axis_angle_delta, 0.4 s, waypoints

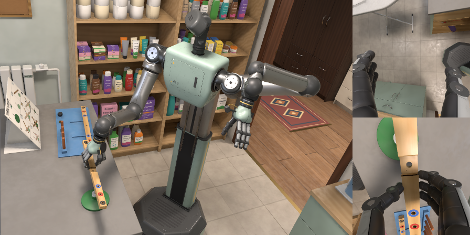R 615 -182 1014, 18 -12 -98, 82 -53 22, 24, tips 0 -22 145, 23 20 146, 0 20 147, -23 20 146. L 360 393 1349, 42 3 -91, -59 -75 -29, 126, tips 0 76 145, 23 -74 147, 0 -74 147, -23 -74 147. Base. Camera 1455 697 2151, -73 -39 -56, -55 82 14

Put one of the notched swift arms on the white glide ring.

right position: 0.1 5.4 -4.0; rotation: 0.57 0.82 0.03 13.0; gripper: 1.0; thumb: 0.0 2.3 -1.0; index: 0.0 -1.1 -0.4; middle: 0.0 -1.4 -0.5; ring: 0.0 -1.2 -0.4
left position: 0.0 0.0 0.0
base: 0.0 0.0 0.0
